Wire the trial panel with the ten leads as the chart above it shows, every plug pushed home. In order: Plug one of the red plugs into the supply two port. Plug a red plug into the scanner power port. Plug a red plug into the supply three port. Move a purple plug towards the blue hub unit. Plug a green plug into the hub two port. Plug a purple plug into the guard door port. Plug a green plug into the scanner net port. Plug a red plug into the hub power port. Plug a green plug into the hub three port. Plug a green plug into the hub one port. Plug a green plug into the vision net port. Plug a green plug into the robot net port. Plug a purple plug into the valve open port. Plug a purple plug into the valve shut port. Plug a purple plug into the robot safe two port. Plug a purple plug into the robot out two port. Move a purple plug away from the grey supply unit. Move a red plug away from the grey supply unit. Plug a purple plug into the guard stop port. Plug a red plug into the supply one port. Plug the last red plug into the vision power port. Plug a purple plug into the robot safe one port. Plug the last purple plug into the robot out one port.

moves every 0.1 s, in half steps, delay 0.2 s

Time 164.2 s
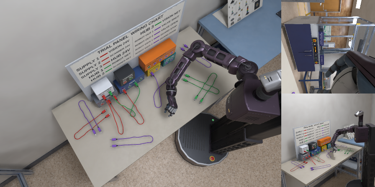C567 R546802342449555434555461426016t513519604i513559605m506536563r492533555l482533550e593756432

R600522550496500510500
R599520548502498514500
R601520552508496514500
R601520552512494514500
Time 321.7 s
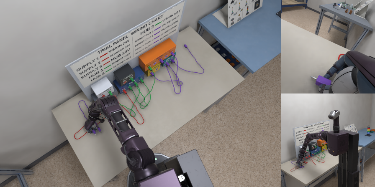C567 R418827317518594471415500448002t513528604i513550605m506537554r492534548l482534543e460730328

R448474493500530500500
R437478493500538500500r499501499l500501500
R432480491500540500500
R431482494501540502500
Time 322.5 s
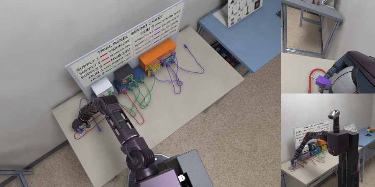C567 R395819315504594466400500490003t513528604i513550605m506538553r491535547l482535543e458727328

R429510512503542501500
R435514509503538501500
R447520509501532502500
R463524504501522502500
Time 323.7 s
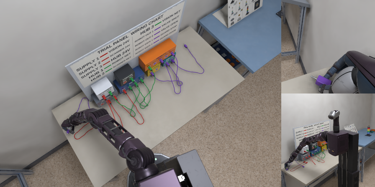C567 R376829318491594468404501528003t513528604i513550605m506538553r491535547l482535543e447740314

Rt501509498i501492498
Rt500503499i500497499
Rt500499500i500501500
Rt500497500i500503500
Rt500495500i500505500
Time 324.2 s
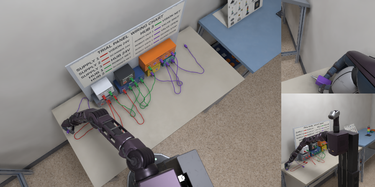C567 R376829318491594468404500528004t513528604i513551605m506538553r491535547l482535543e447740314

Rt500492500i500508500m500499504r500500503l500498502
Rt500494500i500506500m500500505r500499503l501498503
Rm500500505r500499506l500499505
Rm500500505
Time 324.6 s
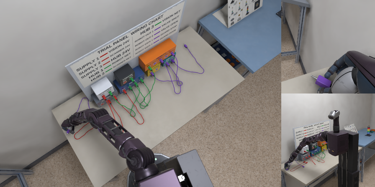C567 R376829318491594468404500528013t513521604i513558605m506537555r491535549l482534544e447740314

Ri499500500m500500504r500499504l500500503
Rm500500503r500500502l501499502
R501492497l501500501
R502486499l500500501
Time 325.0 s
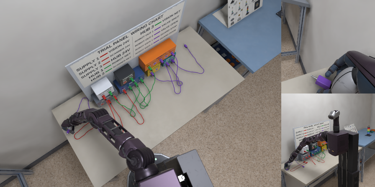C567 R376829318491594468404500528016t512519604i512560605m506537561r491534555l482533549e447740314

R503470503m500500501
R506456509
R508440519
R510432524
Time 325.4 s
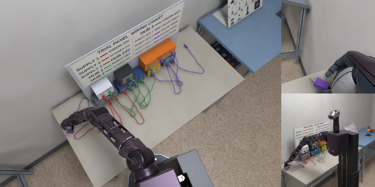C567 R376824319491594468404500528016t512519604i512560605m506537562r491534555l482533550e448735317

R512440523
R511458515
R506480509
hold
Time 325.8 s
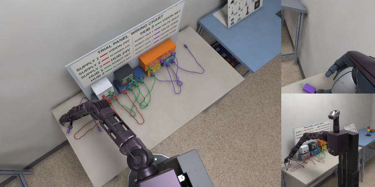C567 R377813324491594468404500528016t512519604i512560605m506537562r491534555l482533550e450725323

hold
hold
hold
R511496500504504500500
R520496502510506503500
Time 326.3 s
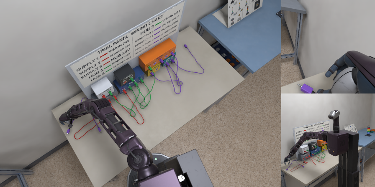C567 R377812324491594468404500528016t512519604i512560605m506537562r491534555l482533550e450725323

R538496508517512504500
R552494516525516503500
R560488521531520502500
R560486521533520502500
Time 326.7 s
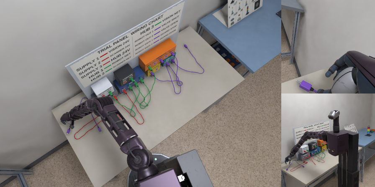C567 R381812325489596474405498531016t512519604i512560605m506537562r491534555l482533550e455724326

R560490519532520498500
R560496521532520493500
R560500521530520490500
R560502521531520487500
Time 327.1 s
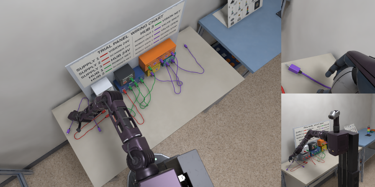C567 R392810330486599496410489543016t512519604i512560605m506537562r491534555l482533550e465721333

R561500523530522483500
R558500522527522481500
R558504522523520478500
R556508520522520474500
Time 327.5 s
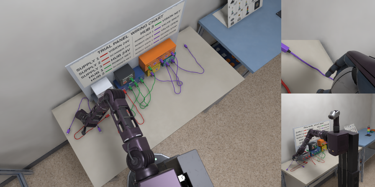C567 R406810337496598521417485553016t512519604i512560605m506537562r491534555l482533550e468720334

R557514522518522471500
R554520521516522470500
R550524521514520471500
R546526518510518472500
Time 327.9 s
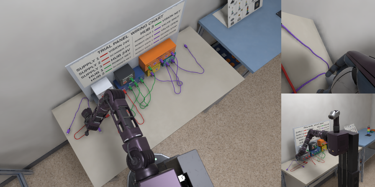C567 R417812342516593533423491563016t512519604i512560605m506537562r491534555l482533550e466721333

R536520513508514477500
R525514509505510485500
R512506504503506492500
hold
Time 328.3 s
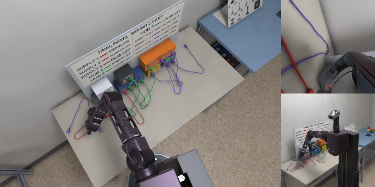C567 R426817346535586536430499571016t512519604i512560605m506537562r491534555l482533550e463724331

hold
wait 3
R499498498
R497498499
hold
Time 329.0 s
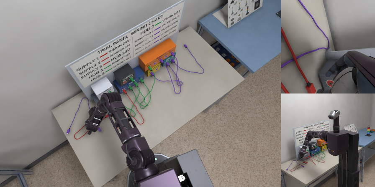C567 R427817346538585536431500572016t512519604i512560605m506537562r491534555l482533550e463724331

R499500498
hold
hold
R505508502501502497500t500505500i500495500
R512518508503504497500t501504499i501496499
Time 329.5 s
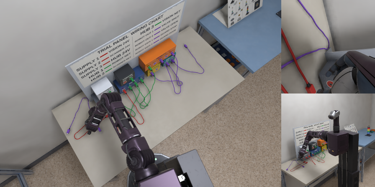C567 R427817346538585536431500572016t512519604i512560605m506537562r491534555l482533550e463724331

R521534513505506496500t500503500i500496500
R525542518505506496500t500503500i500497500
R521544515504506494500t500501501i500499501
R515536511t500503499i501496499
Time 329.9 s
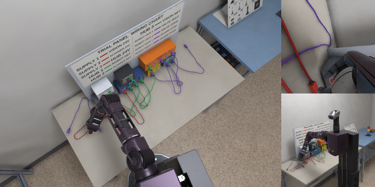C567 R429822348541584537433500574010t513523604i513555605m506537562r491534555l482533550e461726330

R508524503t500499500i500501500
R504514500i500501500
hold
hold
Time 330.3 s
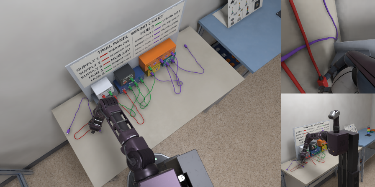C567 R432828351544582537435501576008t513525604i513554605m506537562r491534555l482533550e459731327

hold
Rt500505500i500496500
hold
Ri500495500
hold
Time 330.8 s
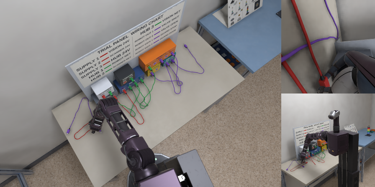C567 R432829351543582537434501576006t513526604i513553605m506537562r491534555l482533550e459732327

R501500497t500504499i501496499
Rt501509497i502492497m500500498r500500498l501500498
Rt501512496i502489496m500500497
Rr500500498
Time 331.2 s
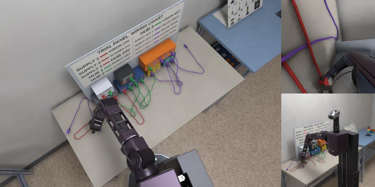C567 R432829351543582537435501576004t513527605i513551606m506537562r491534555l482533550e459732327

Ri501488496m500500497r500500498l501500498
Rr500500498
Rm500500497r500500498l500500498
hold
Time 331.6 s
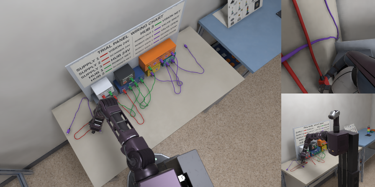C567 R432829350543582537434501576002t513528604i513550605m506537558r492534552l483533547e459732327

Rt501512496i502489496m500500497r500500498l500500498
hold
R499492498
R501484497500502500500m500500498r500501498l500501499
R506474489495506498500
R511468480488510496500
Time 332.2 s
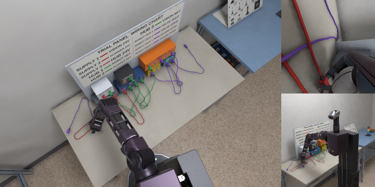C567 R432828350543582537435501576002t513528604i513550605m506537555r492534550l482533545e459731327

R518468469481518495500
R523470460475524493500m500501499r500501499l500501499
R526470453470526491500
R527472450468528491500
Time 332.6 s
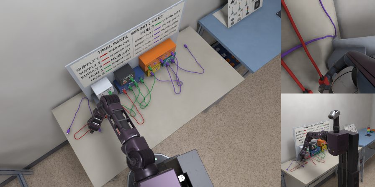C567 R434823347547584528439507579002t513528604i513550605m506537553r492535548l482534544e462727330

R524478447469530493500
R522484442471530497500
R517488437471532499500
R517490435472534501500
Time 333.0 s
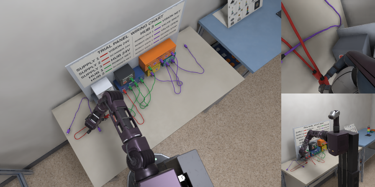C567 R440818336555584499458529586003t513529604i513550605m506538552r492536547l482535543e466721333

R516490433474534500500
R514492434476534499500
R509496432482534499500
R504500429490536496500
